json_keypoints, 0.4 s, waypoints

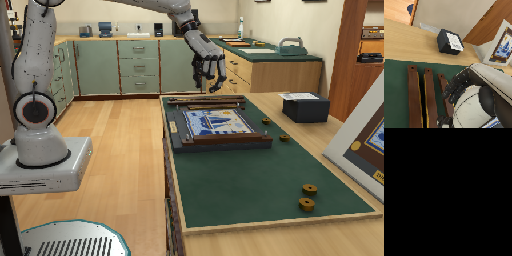R 627 103 89, -8 6 -99, 77 -63 -10, 39, tips 21 36 176, 33 97 178, 9 96 178, -14 57 94, -30 55 84. Base. Camera 428 -999 346, 12 93 -36, 99 -13 1
{"arm": {"points": [636.0, 95.8, 208.3, 603.9, 122.1, 91.9, 649.3, 84.6, 85.9], "thumb": [20.9, 36.0, 176.4], "index": [33.4, 96.7, 177.9], "middle": [8.9, 96.3, 177.7], "ring": [-14.2, 57.4, 93.8], "little": [-30.1, 55.3, 84.3]}, "base": [0.0, 0.0, 0.000]}

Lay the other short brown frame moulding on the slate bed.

{"arm": {"points": [632.7, 88.7, 211.2, 595.7, 98.2, 93.6, 653.4, 85.3, 89.4], "thumb": [21.2, 36.8, 176.6], "index": [33.3, 96.6, 177.9], "middle": [8.9, 96.4, 177.7], "ring": [-14.3, 57.4, 93.3], "little": [-29.7, 55.3, 84.3]}, "base": [0.0, 0.1, 0.000]}
